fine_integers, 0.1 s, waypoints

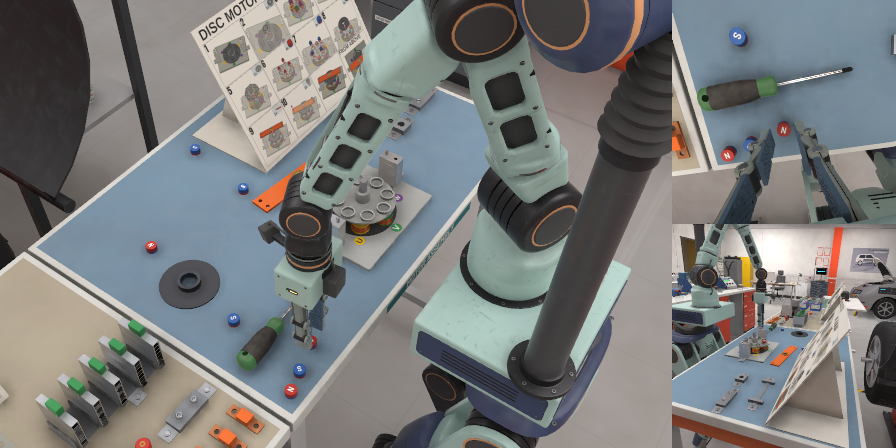R 255 198 48, 0 0 -100, 11 -99 0, 30. Base. Camera -149 731 1039, 37 -55 -75, -82 -57 1
25505,19768,4776,31348,1797,73,2965,0,0,0

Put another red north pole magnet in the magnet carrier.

25522,19767,4197,31350,1776,64,2961,-1,29,7
